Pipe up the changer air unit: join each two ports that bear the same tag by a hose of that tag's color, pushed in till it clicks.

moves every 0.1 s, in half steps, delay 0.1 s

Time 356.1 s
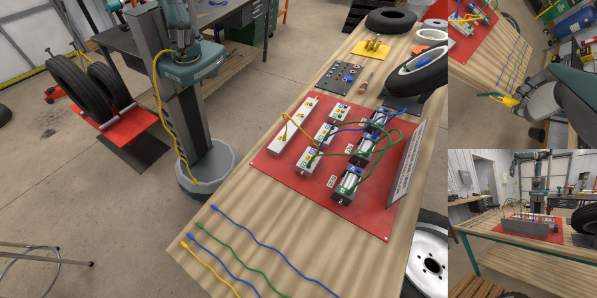C551 R465559382469595503555521419003t514536624i525556625m506552625e447502489

hold
hold
R512512513506500500500
R528526529513500498500
R543542548514500496500
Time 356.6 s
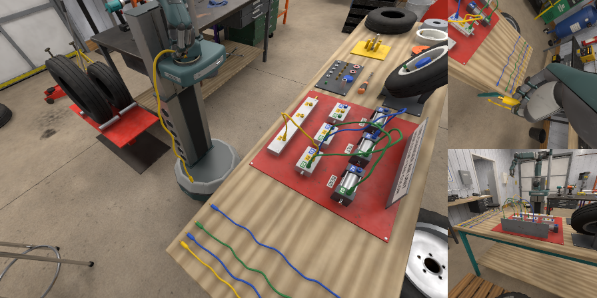C551 R466560383469595505555522419003t514536624i525556625m506552625e447502489

R556552561514500496500
R561556568515498495500
R563556567517498496500
R565558569515498497500
R566558570513496498500
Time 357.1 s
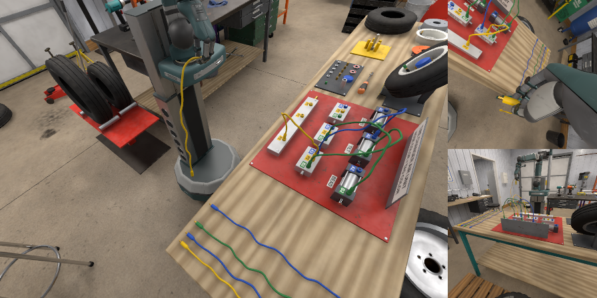C551 R479573399472594517556531423002t514536624i525556625m506552625e445502492

R565558572513494498500
R567556573510492498500
R567556573508492497500
R567556573505492497500
R565558574504490495500
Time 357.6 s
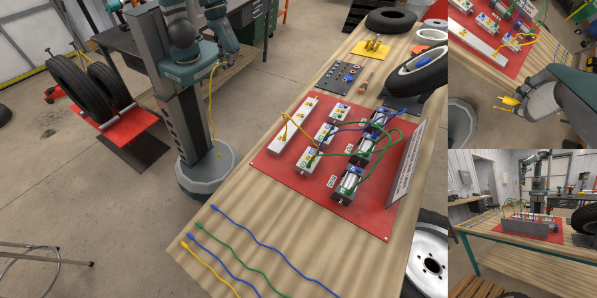C551 R495588417472593525561537430002t514537624i525557625m506551625e441503492

R567558576502490494500
R568556574499486492500
R573554568496482489500
R585550554492474485500
R597542538486468483500
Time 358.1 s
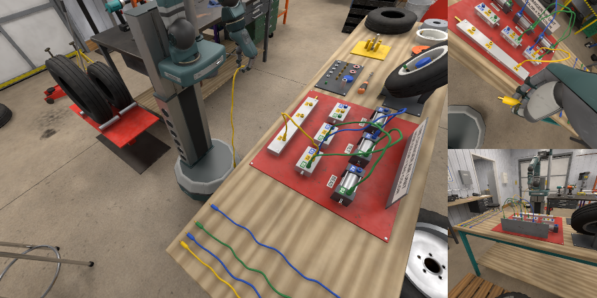C551 R511603435475594523571534439002t514537624i525557625m506551624e441502487

R603532515479462479500
R605522495473460477500
R600512475467458477500
R598506463464458480500
R596502453460460482500
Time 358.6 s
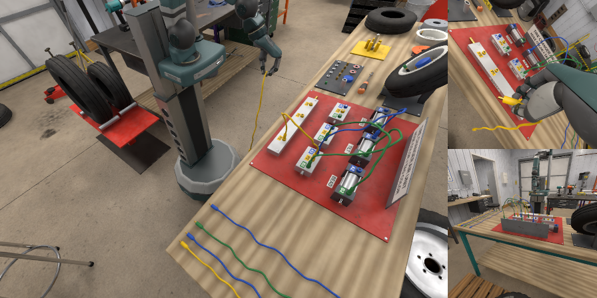C551 R537611435487599497592510462002t514537624i525557625m506550624e454502478

R594502449459462483500
R594506449458464485500
R593512450456464486500
R591522449455468488500
R588532452455470491500
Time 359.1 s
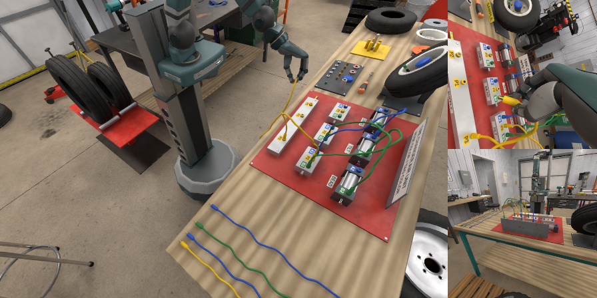C551 R561613421507592461599491496001t514537624i525557625m506550624e472506470

R587546456457472492500
R585556459460476492500
R578568464463480494500
R574576469467482495500
R570580470469484497500
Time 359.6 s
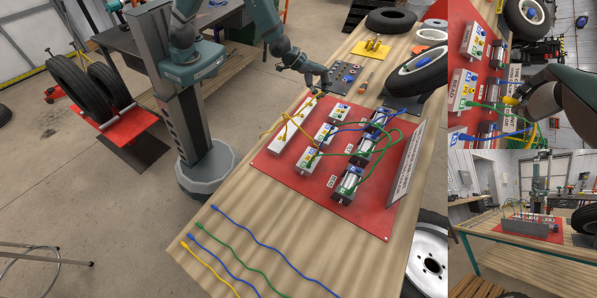C551 R584625409524572435597488523001t514537624i525557625m506550624e494519459

R566582472470486498500
R554578477477488499500
R540572484483492498500
R525564490
R514554493
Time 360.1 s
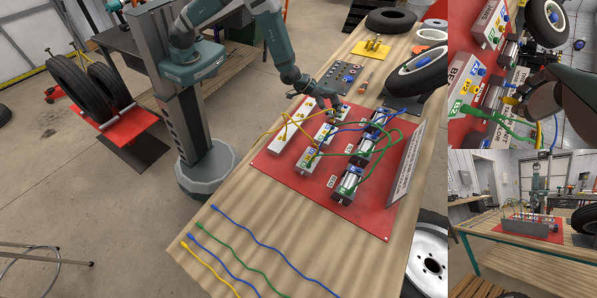C551 R599645403533556424593493535001t514537624i525557625m506550624e512540451

R507540495
R503526497
R500514500
hold
hold
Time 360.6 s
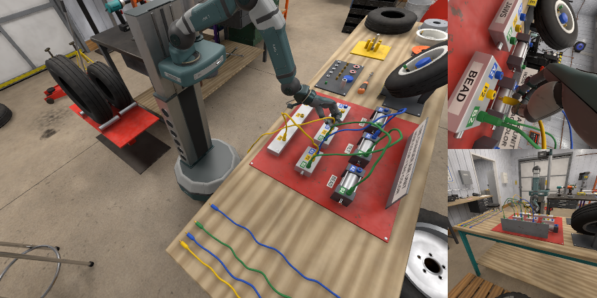C551 R601654401533555423593493536001t514537624i525557625m506549624e517548449

R500500500
hold
hold
R500502500505502504500
R500504500509502508500
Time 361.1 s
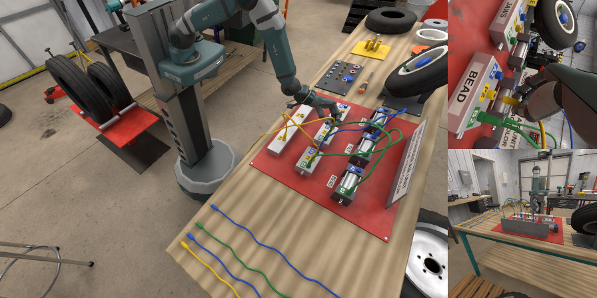C551 R601654402533555423593493536001t514537624i525557625m506549624e517548449

R502504501508502507500
R502504501505502504500
R500504500
R500506500
R500508500
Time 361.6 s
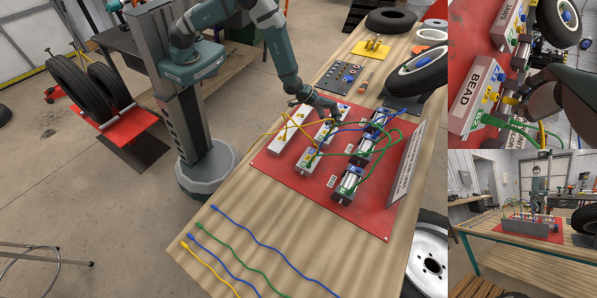C551 R601656402530560426594495534001t514537624i525557625m506549624e517548449

R500510500
R500508500
hold
R500500500500500500500
R500498500
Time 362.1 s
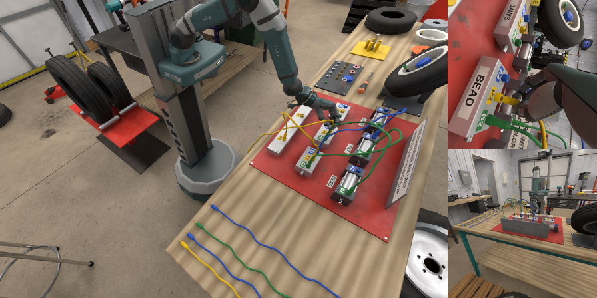C551 R601658402530560426594495534001t514537624i525557625m506549623e517549448

hold
hold
hold
R500504500t504526489i496485494m499491495
R500510500
R500518500
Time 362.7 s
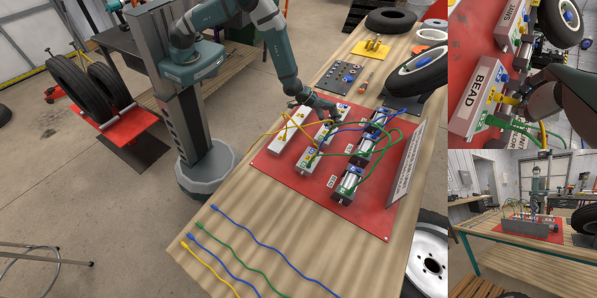C551 R601658402530560426594495534001t514537624i525557626m506549623e517549448

R500522500
R500526500
R500532500
R500534500
R497534500
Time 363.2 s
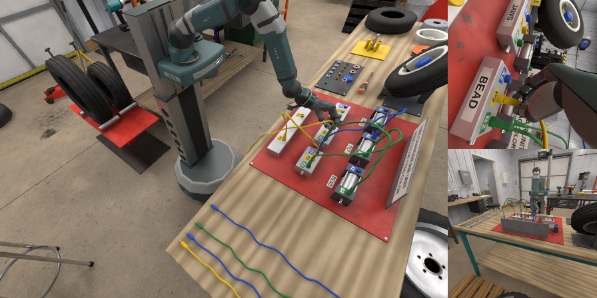C551 R602660402531559426594494534000t510538623i524556625m506548623e519552448

hold
Rm499492496
hold
Rm500491495
Rt510523491m502492496
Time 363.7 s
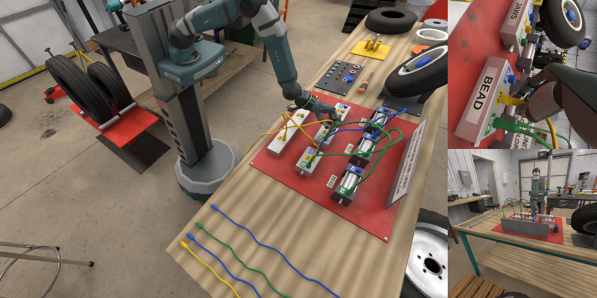C551 R602662401531560426594494534000t508539623i524555625m503547623e519553448

R495512503t510522491i497487495m503493496
R495506503t510521492i498488495
R496502505
R496498505t509520493i498488496m500493496
Rt508520493i497489496
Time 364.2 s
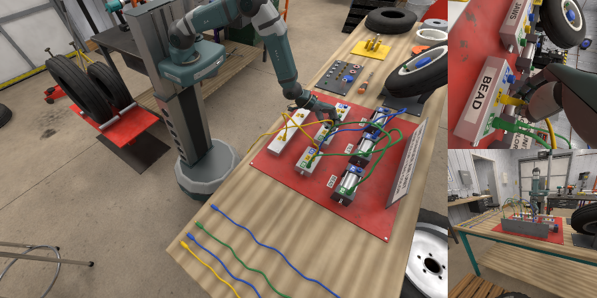C551 R602661401530560426594495534000t509539623i524555625m507548624e519552448

R493500505
Rt507520492
Rt507519492
Rt505515495i498491497m498495498
Rt502505499i499497499m499498499
Rt500499500i500501500m500501500
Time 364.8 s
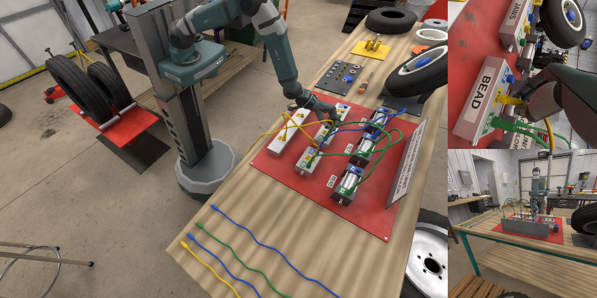C551 R602661401530560426594495534000t510538623i524556626m506549624e519552448

R496502505t500497500i500503500m501503500
Rt501495500i500505500m501505500
Rt504489500i500510499m501516500
Rt506489500i500507499m501518500
Rt504495501m500516500
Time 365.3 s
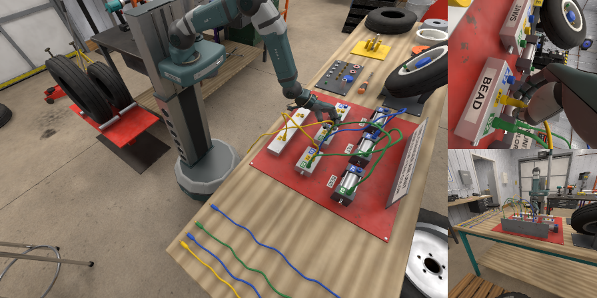C551 R601661402530560426594495534017t511530624i524564626m508559624e519552448

Rt502500500m499504501
Rm499498501
Rt501502500i500499500
Rm499497500
R499498502t500498500i500502500m499501500
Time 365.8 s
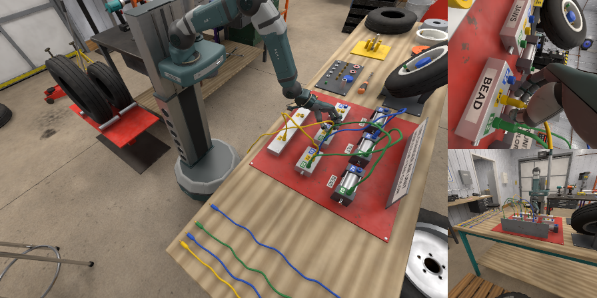C551 R601661402530560426594495534023t515528624i524566625m507566625e518552448

R495490512t500498500
R489480522500498500500m500502500
R477462533500496500500
R464446535
R450430531
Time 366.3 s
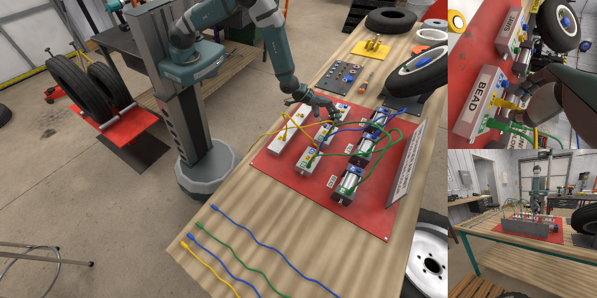C551 R598655407531560427593495536026t515526624i524568625m506568625e517546450

R435422523
R426420521503502503500
R424424522505504504500
R417434526512506508500
R410446531518510510500
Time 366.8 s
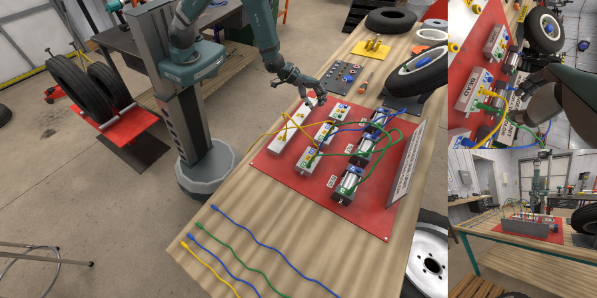C551 R580636415529563428594496535027t515526624i524568625m506568625e502525457

R405462537524512515500
R404478539528514519500
R403490533533520520500
R400496522534526519500
R398500497531534513500
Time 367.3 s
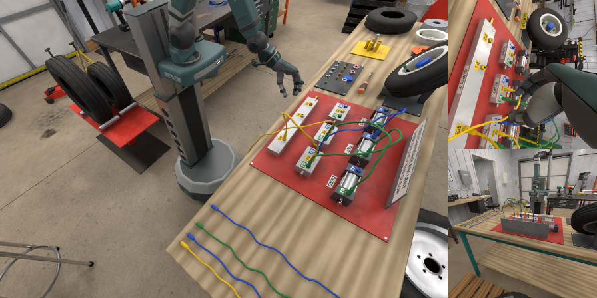C551 R555629425511581442598502522027t515526624i524568625m506568625e481510466

R400502469526540506500
R408504442520546501500
R417506421515548495500
R424506411511548491500
R426506405506546490500
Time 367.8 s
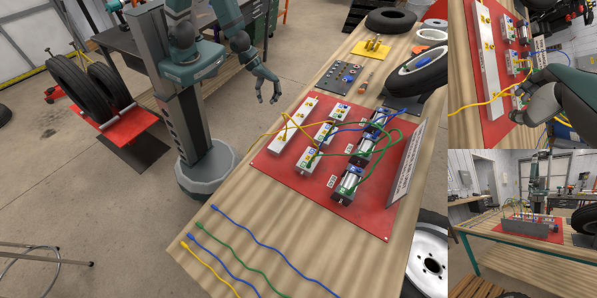C551 R531630414492591460599502485027t515526624i524568625m506568625e469506466

R426506402505546488500
R426508402505546488500
R426506402503546487500
R424506401503546487500
R423506402502544486500
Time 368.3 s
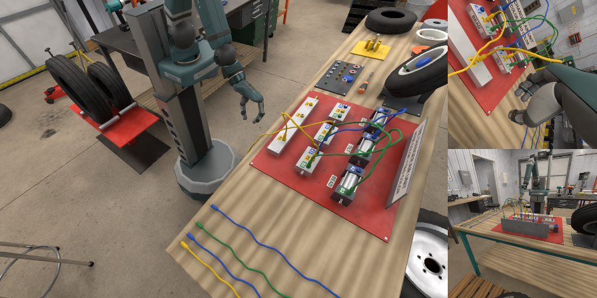C551 R513632391488594469584493447027t515526624i524568625m506568625e467507458

R424508404502542486500
R429510402502540486500
R432512397503538487500t500505500i499496500m500495500
R438516394505536488500
R442518392506534487500t500505500i500496500m500495500
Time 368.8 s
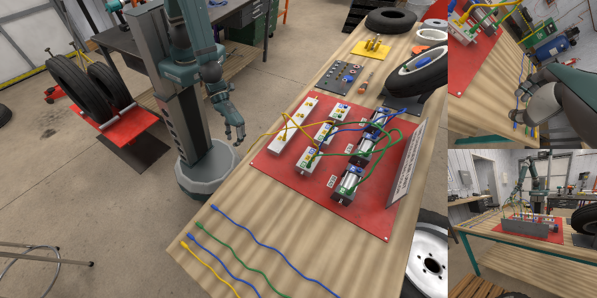C551 R496634367490597476559486420023t515528624i524566625m506566625e464511445

R449522393506532487500t500504500i500496500m500495500
R455524390508530488500t500504500i500496500m500495500
R460526390508530488500t500504500i500496500m500495500
R462526391509528487500t500504500i500496500m500496500
R465524399508526488500t500499500i500499500m500499500
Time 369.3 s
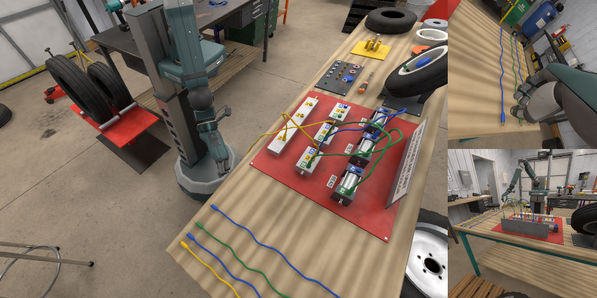C551 R486640340496599486533488406009t515534624i524560625m506558625e462521429

R469522410506522490500t500505498i500497499m500497498
R475518431505516494500t500502500i500498500m500499500
R481512452504510495500t501507498i499497499m500496499
R490506475500506497500t501512496i499494498m500494498
Rt500498500i500501500m500501500
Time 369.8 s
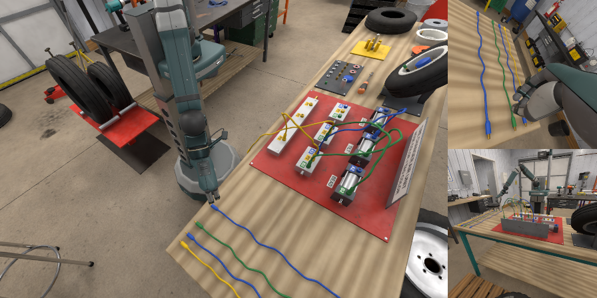C551 R480645322501600492517492402001t516540623i523556625m506554625e460533417

Rt500502500i500499500m500499500
R497500500500500500500t500502500i500499500m500499500
Rt501510496i499495498m499495497
R503500497t499495502i501501501m500503501
R516508487500498500500
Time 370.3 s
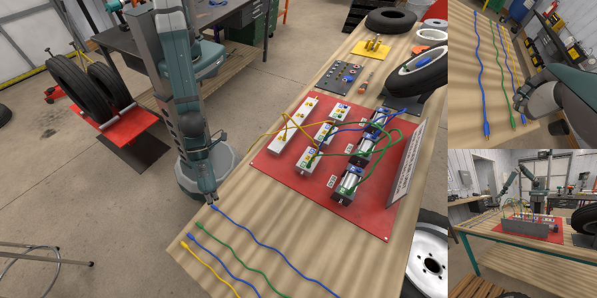C551 R479645322502600491517491402000t516544622i523554624m506552623e460533416

R532518475500496500500
R551530459500492500500t500497501
R565538448500490500500
R571542445500490500500
R572540443498492499500
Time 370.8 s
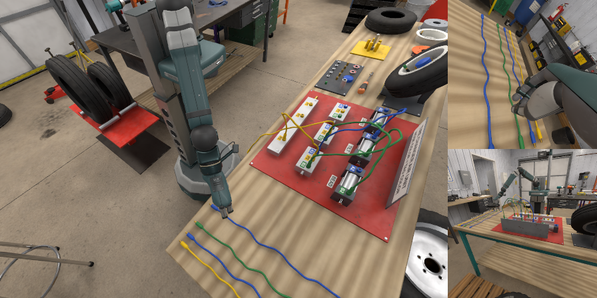C551 R491652312502600492522492403003t515538624i524556625m506556625e464543410

R571540442498492499500
R569540444498492499500
R567544447498492499500
R562548453498494499500
R543552468498496499500
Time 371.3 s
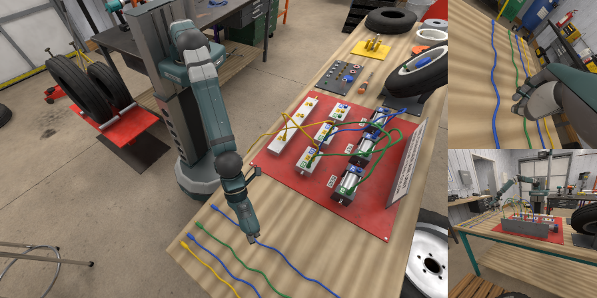C551 R509663298502600493529492405003t515538624i524556625m506556625e472567402

R523554483
R508546494497498500500
R504536498
R501522498
R499514502
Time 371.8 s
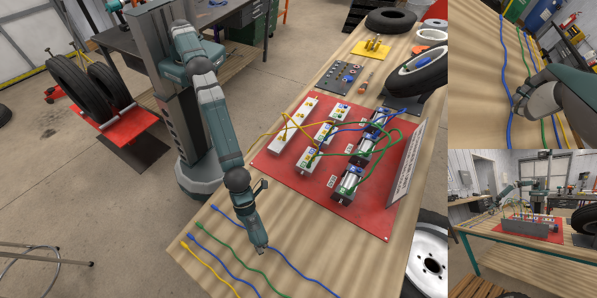C551 R513675294503600492531491405003t515538624i524556625m506556625e475586400

R488512511500502500500
R475510520
R459508533502504501500
R447508544503506500500t498494501
R441508550503508500500t498493502i499500500
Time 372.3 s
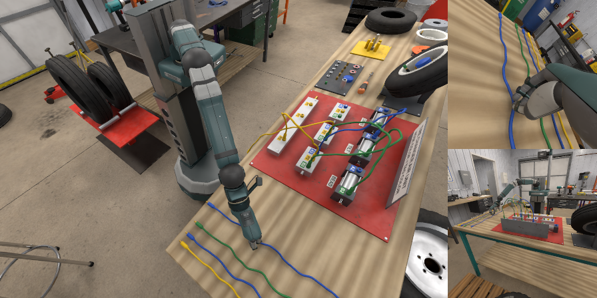C551 R508675299503600491529491405000t516542623i524556625m506556625e474579400

R440508549502506501500
R440508549502506501500t498492502i499500500
R440508549502506501500t498491502
R445508545502506501500t497490502
R453508539503506500500t497490503
